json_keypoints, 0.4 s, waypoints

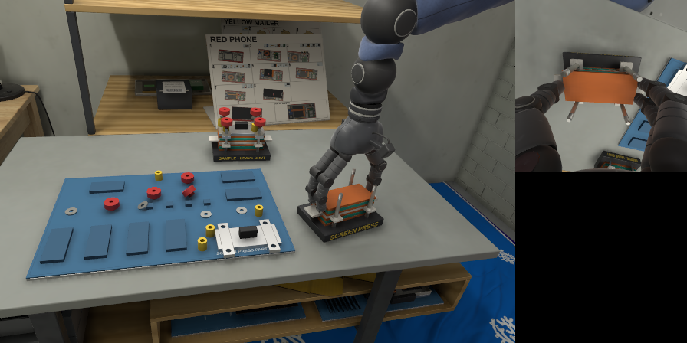R 569 -280 77, 0 -1 -100, 19 98 -1, 123, tips 0 -75 177, 15 71 178, -15 71 178. Base. Camera 170 296 522, 66 -54 -52, -60 -80 7
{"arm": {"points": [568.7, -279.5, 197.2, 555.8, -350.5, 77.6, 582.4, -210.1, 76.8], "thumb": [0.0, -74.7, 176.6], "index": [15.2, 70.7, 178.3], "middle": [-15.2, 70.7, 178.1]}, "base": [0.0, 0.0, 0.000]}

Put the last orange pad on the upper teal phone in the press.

{"arm": {"points": [568.7, -279.7, 200.0, 555.7, -353.0, 80.2, 582.9, -207.2, 79.8], "thumb": [0.0, -77.6, 176.2], "index": [15.2, 74.4, 178.1], "middle": [-15.2, 74.3, 177.9]}, "base": [0.4, 0.2, 0.000]}
